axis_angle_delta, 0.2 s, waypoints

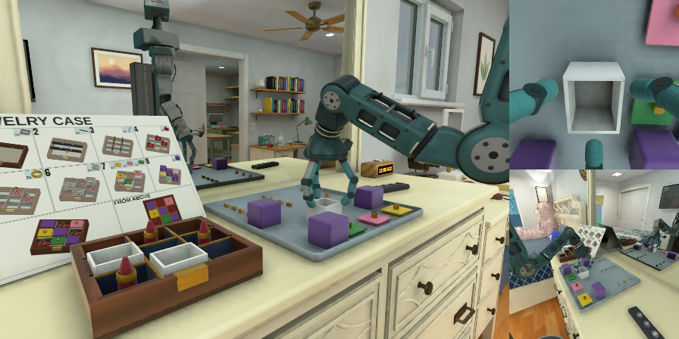R 420 61 63, 0 0 -100, -89 45 0, 74, tips 0 -45 153, 39 23 152, -39 23 152. Base. Camera -12 586 238, 79 -59 -15, -60 -80 -2

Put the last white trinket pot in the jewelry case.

position: 0.0 0.0 -0.8; rotation: 0.41 -0.88 -0.24 0.1; gripper: 6.6; thumb: 0.0 0.5 0.0; index: -0.4 -0.2 0.0; middle: 0.4 -0.2 0.0
base: 0.0 0.0 0.0
